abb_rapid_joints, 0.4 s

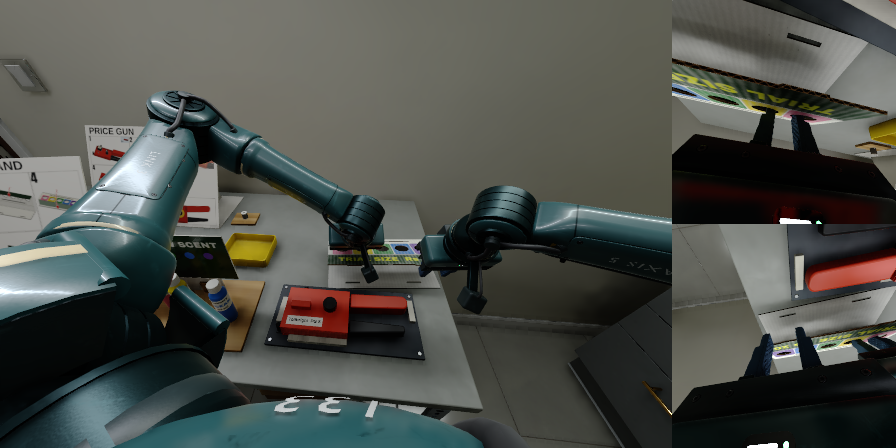R joints 99 17 -100 104 -102 69 -122, 457 37 963, 33 20 -92, -55 84 -1, 32. L joints 108 43 -123 122 -120 79 -62, 465 228 921, 45 29 -84, -55 83 -1, 23. Torso joints 378. Base. Head 32 39. Camera 102 46 1318, 66 42 -62, 54 -84 0
T_ROB_R: MoveAbsJ [99.4,16.8,-99.8,104.3,-102.4,68.6,-122.0], vmax, fine, tool0;
T_ROB_R: g_MoveTo 32.5;
T_ROB_L: MoveAbsJ [108.4,42.6,-122.9,121.8,-120.2,79.0,-61.5], vmax, fine, tool0;
T_ROB_L: g_MoveTo 23.3;
Set_torso [378.1];
Set_base [0.0,0.0,0.0];
Set_head [32.4,38.6];

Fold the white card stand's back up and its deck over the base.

T_ROB_R: MoveAbsJ [100.2,13.3,-98.0,98.3,-97.0,71.4,-125.9], vmax, fine, tool0;
T_ROB_L: MoveAbsJ [106.4,38.8,-125.2,125.5,-128.5,84.5,-52.4], vmax, fine, tool0;
T_ROB_L: g_MoveTo 22.5;
